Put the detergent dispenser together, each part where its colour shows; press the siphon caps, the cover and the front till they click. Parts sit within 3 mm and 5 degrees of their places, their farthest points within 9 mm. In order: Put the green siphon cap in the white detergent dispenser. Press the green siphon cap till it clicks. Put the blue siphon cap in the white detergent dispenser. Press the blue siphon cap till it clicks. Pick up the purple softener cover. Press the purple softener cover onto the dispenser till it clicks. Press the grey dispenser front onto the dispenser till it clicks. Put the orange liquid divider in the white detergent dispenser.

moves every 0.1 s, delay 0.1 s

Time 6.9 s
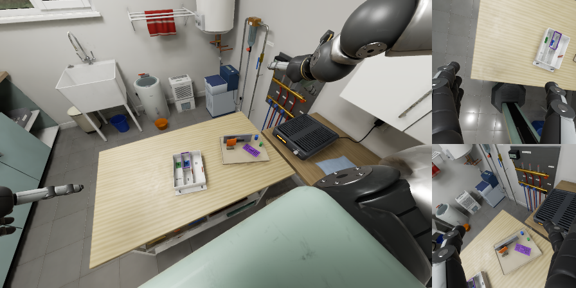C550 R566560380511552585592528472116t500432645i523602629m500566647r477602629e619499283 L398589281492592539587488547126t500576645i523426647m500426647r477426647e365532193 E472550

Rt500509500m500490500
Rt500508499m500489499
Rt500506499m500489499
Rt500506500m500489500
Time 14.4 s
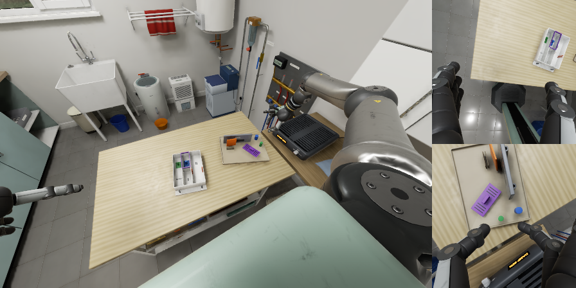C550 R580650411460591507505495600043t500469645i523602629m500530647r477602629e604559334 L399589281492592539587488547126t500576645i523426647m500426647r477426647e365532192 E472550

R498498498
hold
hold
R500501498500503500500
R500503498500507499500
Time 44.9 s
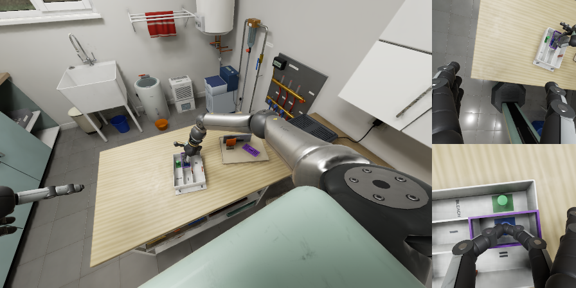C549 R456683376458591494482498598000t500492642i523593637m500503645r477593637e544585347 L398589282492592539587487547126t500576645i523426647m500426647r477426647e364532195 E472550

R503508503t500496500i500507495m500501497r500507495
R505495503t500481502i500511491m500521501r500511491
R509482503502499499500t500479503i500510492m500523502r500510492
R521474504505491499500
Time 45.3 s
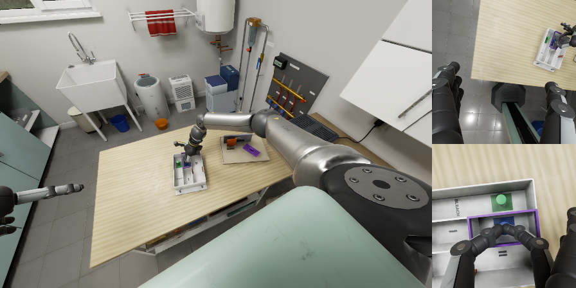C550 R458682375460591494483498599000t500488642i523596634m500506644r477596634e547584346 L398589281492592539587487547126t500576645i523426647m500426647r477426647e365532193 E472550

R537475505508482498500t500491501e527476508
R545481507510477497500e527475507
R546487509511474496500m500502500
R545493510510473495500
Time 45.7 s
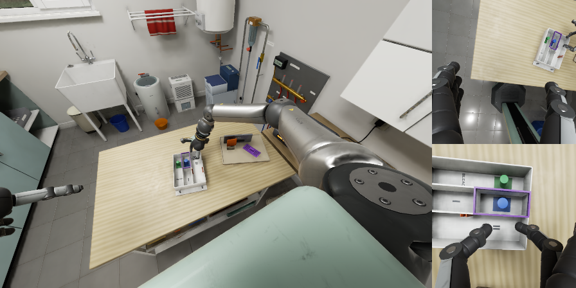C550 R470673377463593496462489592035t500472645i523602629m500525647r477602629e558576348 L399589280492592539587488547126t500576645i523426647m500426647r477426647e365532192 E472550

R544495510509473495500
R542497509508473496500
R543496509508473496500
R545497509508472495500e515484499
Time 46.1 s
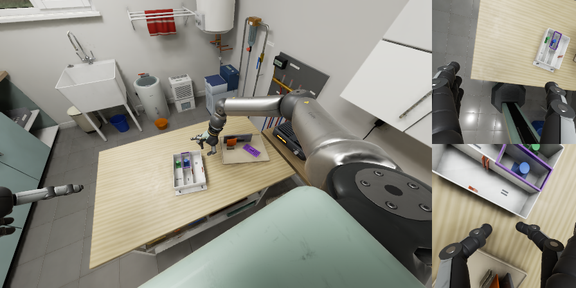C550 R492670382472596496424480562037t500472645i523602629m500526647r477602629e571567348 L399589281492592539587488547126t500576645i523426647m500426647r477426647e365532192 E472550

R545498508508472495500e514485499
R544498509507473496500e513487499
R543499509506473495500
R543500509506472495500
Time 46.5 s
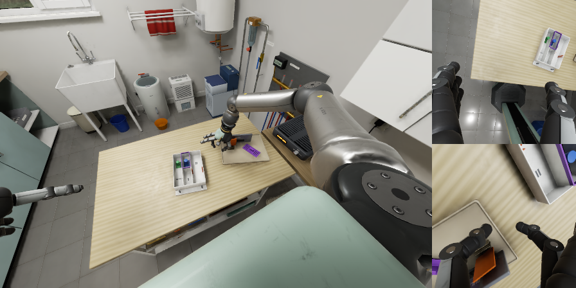C550 R508670386478598497406480529037t500472645i523602629m500526647r477602629e576562348 L399589281492592539587488547126t500576645i523426647m500426647r477426647e365532193 E472550

R543501509505472495500
R544502509505471495500
R543502509504472495500
R544503508504472495500
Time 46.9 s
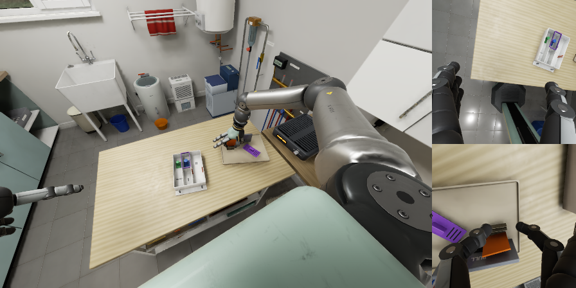C550 R529671391487599497403487481037t500472645i523602629m500526647r477602629e582558346 L399589281492592539587488547126t500576645i523426647m500426647r477426647e365532192 E472550

R544504509504472495500
R543506509503472495500
R540508508502474495500
R535510507501478496500e502510498
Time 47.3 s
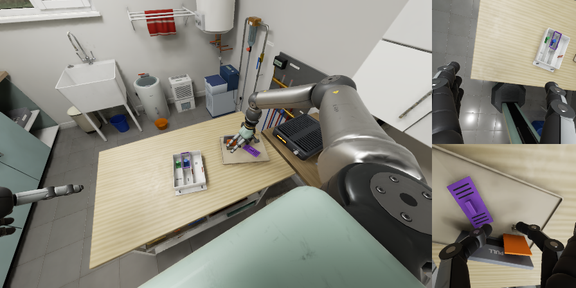C550 R548673395495600498418495443037t500472645i523602629m500526647r477602629e585557345 L399589281492592539587488547126t500576645i523426647m500426647r477426647e365532192 E472550

R529511506501483497500
R521513503500490498500
R510511501
R503506499
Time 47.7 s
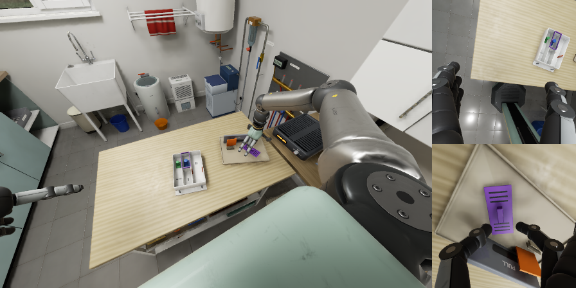C550 R559678398499600498432498427037t500472645i523602629m500526647r477602629e585561344 L399589281492592539587488547126t500576645i523426647m500426647r477426647e365532192 E472550

R501501499
hold
hold
hold
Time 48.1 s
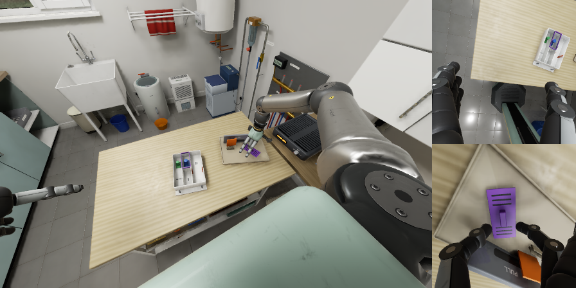C550 R560679398499600498432498427037t500472645i523602629m500526647r477602629e585561344 L399589281492592539587488547126t500576645i523426647m500426647r477426647e365532192 E472550

hold
hold
R499499498
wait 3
R501504499501500500500t500503500m500496500
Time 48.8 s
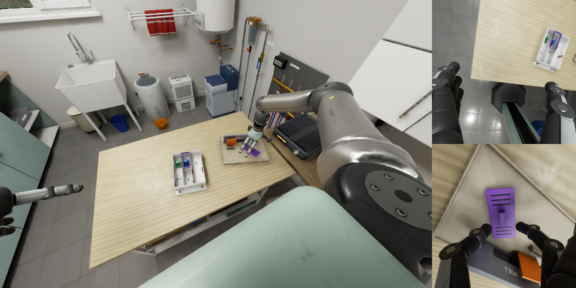C550 R559679398499600498432498427037t500472645i523602629m500526647r477602629e585561344 L399589281492592539587488547126t500576645i523426647m500426647r477426647e365532192 E472550

R500509499t500505500m500495500
R500513499m500495500
R499514500t500505500m500495500
R500512499t500505500m500495500
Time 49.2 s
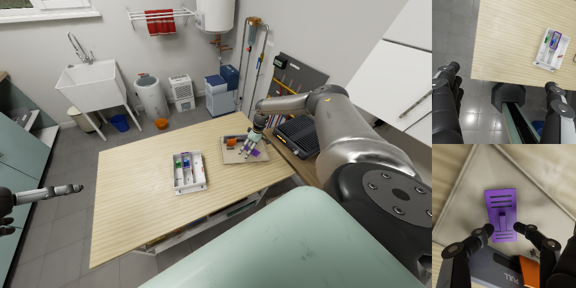C550 R560685398499600498432498427027t500476645i523602629m500521647r477602629e583565345 L399589281492592539587488547126t500576645i523426647m500426647r477426647e365532192 E472550

R500508499m500495500
R501504499t500504500m500495500
Rt500504500m500495500
Rt500504500m500495500
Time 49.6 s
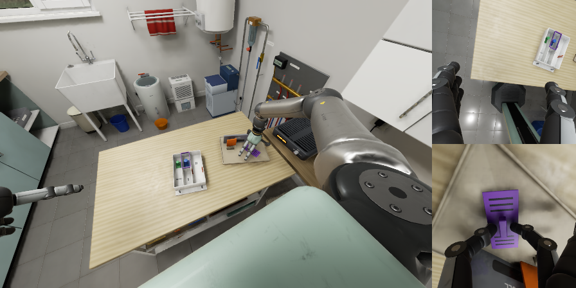C550 R560687398499600499432498427018t500480645i523602629m500516647r477602629e582566345 L399589281492592539587488547126t500576645i523426647m500426647r477426647e365532192 E472550

Rt500504500m500495500
Rt500504500m500495500
Rt500504500m500495500
Rt500501500m500498499
Rt500510496i500498502m500483492r500498502
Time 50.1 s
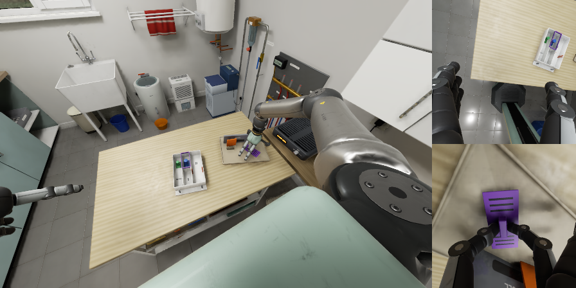C550 R560687398499600499432498427009t500484645i523602629m500512647r477602629e582566345 L399589281492592539587488547126t500576645i523426647m500426647r477426647e365532192 E472550

Rt500521489i500496504m500468480r500496504
Rt500528484i500494505m500460471r500494505
R500498499i500494505m500461472r500494505
R500493498t500527485i500494505m500461472r500494505
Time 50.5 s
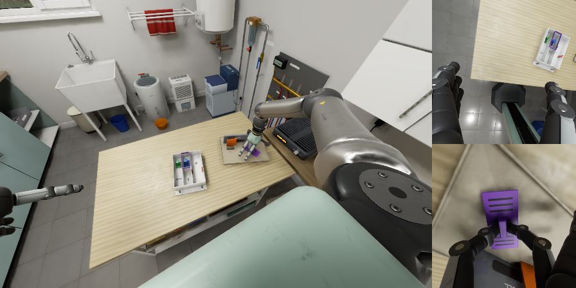C550 R560687398499600499432498427005t500486644i523598633m500509646r477598633e582566345 L399589281492592539587488547126t500576645i523426647m500426647r477426647e365532192 E472550

R499486498i500493505r500493505
R497477498i500493505r500493505
R493471497i500494504r500494504
R484466495500502500500i500493504r500493504
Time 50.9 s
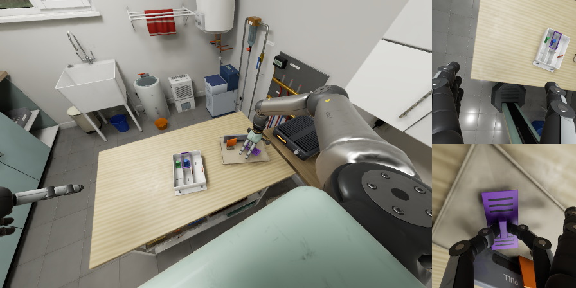C550 R559682398499600499432498427005t500487644i523591638m500509646r477591638e585563344 L399589281492592539587488547126t500576645i523426647m500426647r477426647e365532192 E472550

R473465493500504500500
R462469491500506500500
R456477488500507500500i500495503r500495503
R452484488500508500500e478492509
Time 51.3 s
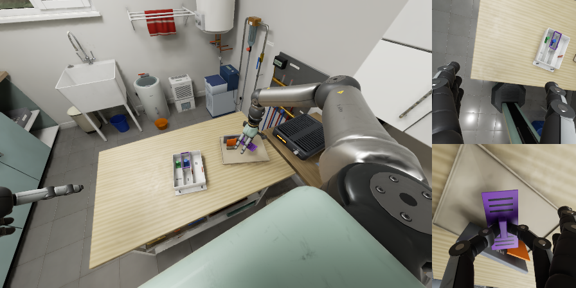C550 R545667395499600499427499432005t500487644i523585642m500509646r477585642e585556345 L399589281492592539587488547126t500576645i523426647m500426647r477426647e365532193 E472550

R450489488500509500500e473496510
R450493487500509500500e470501511
R449496487500508500500
R449499487500508500500
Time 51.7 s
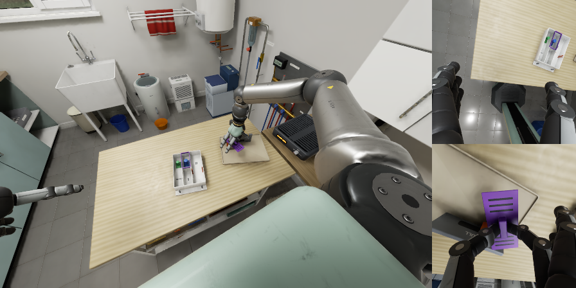C550 R527663390499600500419499441005t500487644i523581644m500509646r477581644e577555348 L399589281492592539587488547126t500576645i523426647m500426647r477426647e365532192 E472550

R450501487500509500500
R448503487500509501500
R449504487500509501500
R450505487500509500500
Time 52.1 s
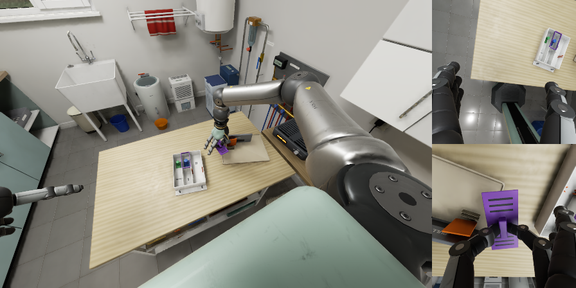C550 R504664385499600500412499452005t500487644i523581644m500509646r477581644e562558351 L399589281492592539587488547126t500576645i523426647m500426647r477426647e365532192 E472550

R450505488501509500500e452509500
R450507487501509500500e452509496
R450508488500509501500e451512493
R452509488500508501500e450512490
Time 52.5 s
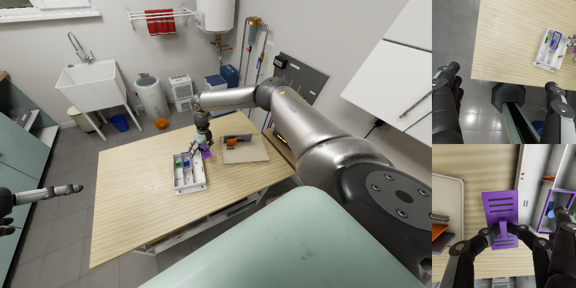C550 R480667379499600500406499466005t500487644i523581644m500509646r477581644e538563350 L399589280492592539587488547126t500576645i523426647m500426647r477426647e365532192 E472550

R455509488501508500500
R462508490501506500500
R469508492500505501500
R480507495
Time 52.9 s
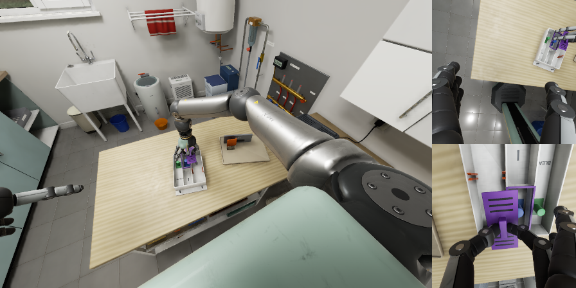C550 R463671375500600500403500475005t500487644i523581644m500509646r477581644e524567345 L399589280492592539587488547126t500576645i523426647m500426647r477426647e366532192 E472550

R489506496
R496503498501500500500
hold
hold
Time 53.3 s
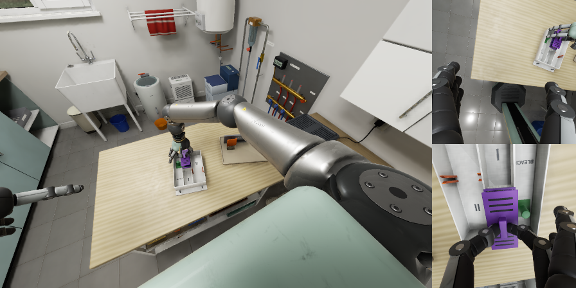C550 R456674374499600501403499478005t500487644i523581644m500509646r477581644e516569341 L399589280492592539587488547126t500576645i523426647m500426647r477426647e366532193 E472550

hold
hold
hold
R503499500
hold
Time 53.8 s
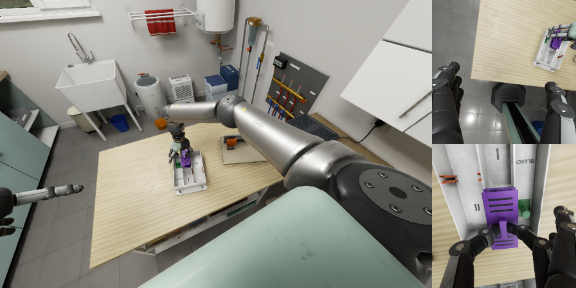C550 R456674374499600501403499478005t500487644i523581644m500509646r477581644e516569341 L399589280492592539587487547126t500576645i523426647m500426647r477426647e366532192 E472550

hold
hold
R503503498499501502500
R504506498498501504500
R504504498498501504500
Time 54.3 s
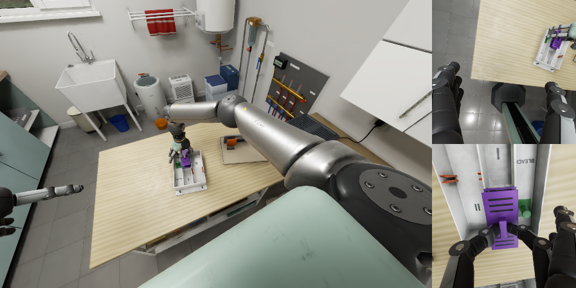C550 R457675374498600500402498478005t500487644i523581644m500509646r477581644e517570342 L399589280492592539587487547126t500576645i523426647m500426647r477426647e366532193 E472550

R503501499
hold
hold
hold
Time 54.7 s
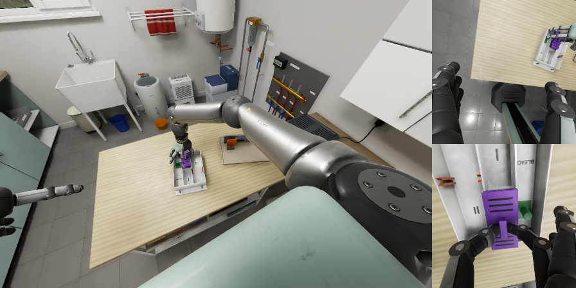C550 R457676373495600499402495479005t500487644i523581644m500509646r477581644e520571343 L399589280492592539587488547126t500576645i523426647m500426647r477426647e365532192 E472550

hold
R501499499500499500500
R501501499501499500500
R501505499
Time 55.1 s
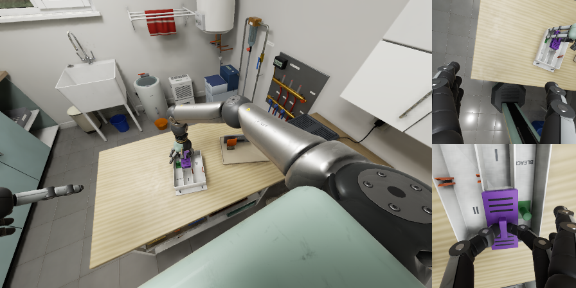C550 R457676373495600499403495478005t500487644i523581644m500509646r477581644e520571343 L399589280492592539587487547126t500576645i523426647m500426647r477426647e366532192 E472550

R502508499
R502505499
hold
hold
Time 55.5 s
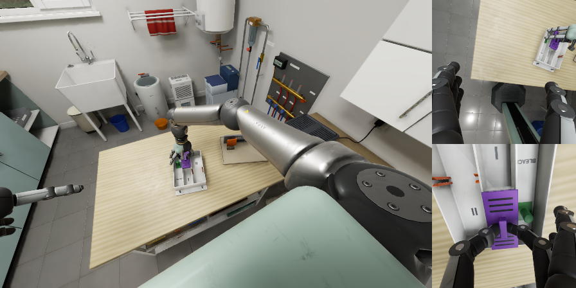C550 R457679373495600499403495478005t500487644i523581644m500509646r477581644e519572342 L399589280492592539587488547126t500576645i523426647m500426647r477426647e366532192 E472550

R502502499
R502504499
R502507499
R502511499
R502515499
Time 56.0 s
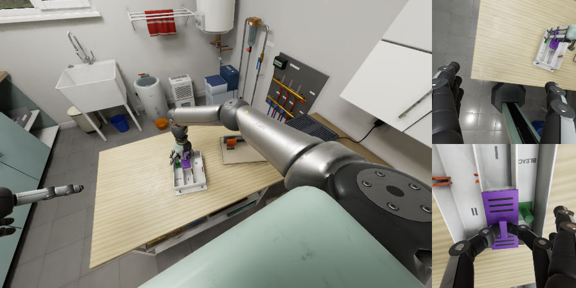C550 R456679374495600500403495478005t500487643i523581644m500510646r477581644e518573342 L399589281492592539587487547126t500576645i523426647m500426647r477426647e365532193 E472550

R501518499
R501518499
hold
hold
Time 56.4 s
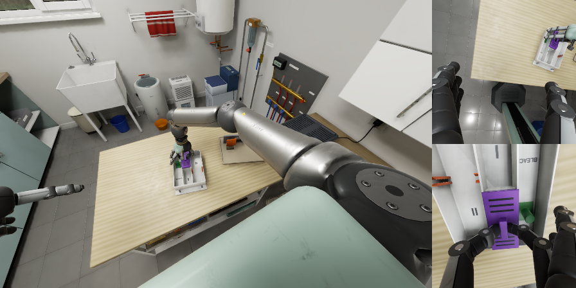C550 R456680376495600500402495478005t500487643i523581644m500510645r477581644e515574342 L398589281492592539587487547126t500576645i523426647m500426647r477426647e365532195 E472550

R501512498t500513494m500477489
R501507498t500500501m500499500
R502503498t500499500m500500501
R502499498m500501500
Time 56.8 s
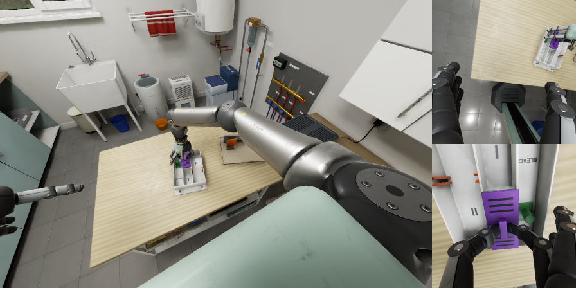C550 R456679375495600500403496478006t500487643i523581644m500510646r477581644e516573342 L398589281492592539587487547126t500576645i523426647m500426647r477426647e365532194 E472550

R502498498t500499500
Rm500501500
Rt500496500i500501499m500505500r500501499
Rt500490501i500511493m500512500r500511493
